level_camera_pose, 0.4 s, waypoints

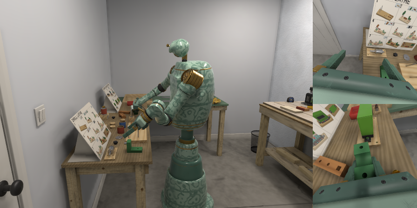R -225 593 2060, -19 57 80, 97 -1 23, 40. L -158 415 1042, -77 64 7, 9 0 100, 110. Base. Camera 619, 0 24 97, 100 1 0
R444648765481557580597499523040 L460604510423564507509500600110 B500500500

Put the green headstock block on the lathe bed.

R444616765481558580597500523030
